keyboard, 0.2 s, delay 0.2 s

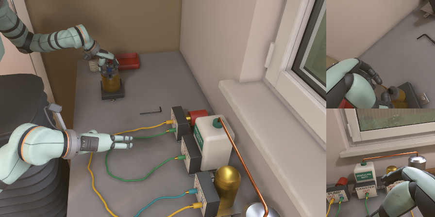R -127 506 503, 21 61 76, 97 -2 -25, 81, tips 13 -10 103, 18 89 104, 3 90 105. L -224 616 1003, 0 100 -1, -88 -1 -48, 10, tips 14 -22 91, 15 -53 91, 5 -36 62. Base. Camera 751, 1 63 78, 100 -1 0

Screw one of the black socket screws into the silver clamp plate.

L> a1 f9 q1 x3 thumb 0 -2 0 middle 0 1 0
